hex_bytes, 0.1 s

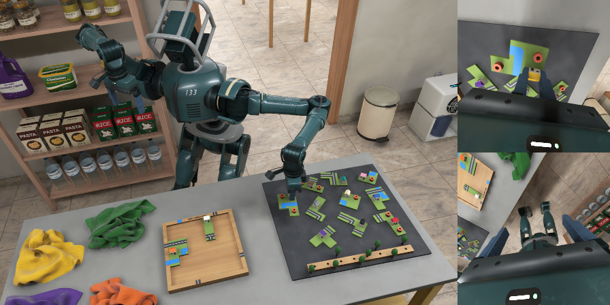R -405 685 988, 0 100 0, -87 0 49, 110. L 156 1003 815, 1 100 0, -1 0 100, 21. Base. Camera 1090, -5 69 72, 100 8 0

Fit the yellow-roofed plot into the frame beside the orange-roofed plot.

8008008008008008000008DE7EA7E380680D717FF9800800800
